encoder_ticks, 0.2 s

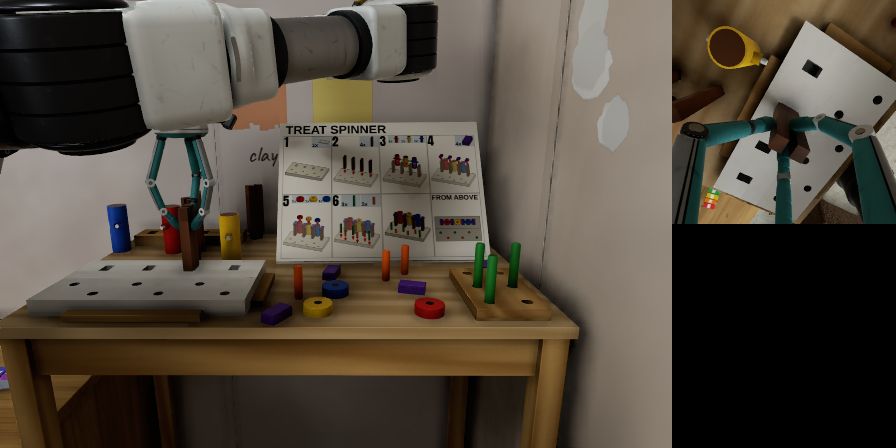R joints 108 47 -93 116 -78 92 64, 420 -119 107, -2 1 -100, -100 -8 2, 17, tips 0 -17 199, 12 6 200, -12 6 200. Torso joints 283. Camera -298 -439 287, 97 9 -24, 9 -100 -1
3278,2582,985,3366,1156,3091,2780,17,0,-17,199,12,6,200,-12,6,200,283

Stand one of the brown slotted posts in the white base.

3279,2582,987,3365,1158,3094,2779,16,0,-17,199,12,7,200,-12,7,200,283
